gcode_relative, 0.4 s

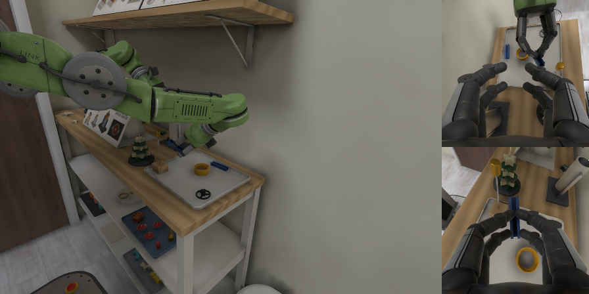R 477 -191 105, -1 76 -65, 97 17 19, 1, tips 18 -8 146, 18 8 147, -18 13 146, -18 -14 146. L 513 -93 196, 19 -69 -70, -97 0 -26, 27, tips 18 22 147, 18 -21 147, -18 -21 147, -18 21 147. Base. Camera 19 -691 403, 74 54 -40, 61 -79 7

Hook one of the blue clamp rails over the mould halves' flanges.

T1 G91 G1 X30.5 Y16.6 Z27.0 A15.8 B-0.9 C-2.9 S0.1
T1 M100 (thumb) 0.0 0.0 0.3
T1 M100 (index) 0.0 0.5 0.5
T1 M100 (middle) 0.0 0.5 0.5
T1 M100 (ring) 0.0 -0.5 0.5
T2 G91 G1 X0.2 Y-0.3 Z-0.1 A0.0 B0.0 C0.0 S27.2
